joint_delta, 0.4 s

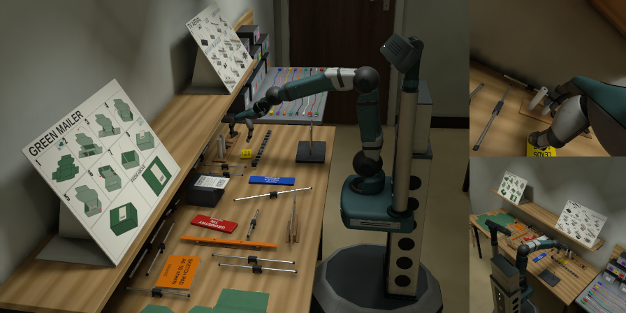R joints 7 -3 112 24 12, 576 -40 115, 19 11 -98, 95 -29 15, 56, tips 15 11 124, 21 81 126, 4 83 125. Torso joints 319. Base. Camera 88 1871 1025, 23 -86 -45, -97 -23 -7

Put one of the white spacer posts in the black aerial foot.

R540599378510653479t500509500i500489500m500487500 B500500500
